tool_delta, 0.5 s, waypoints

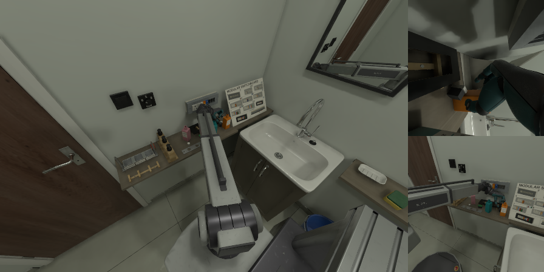R 134 695 858, 60 80 -8, 34 -16 93, 27, tips 15 16 122, 16 79 123, 6 36 87, -8 31 79, -18 33 71. Base. Camera 770, 0 72 69, 100 0 0

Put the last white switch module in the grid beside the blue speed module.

R512495526495487496495t500503500i500498500m500500499r500500499l501500500
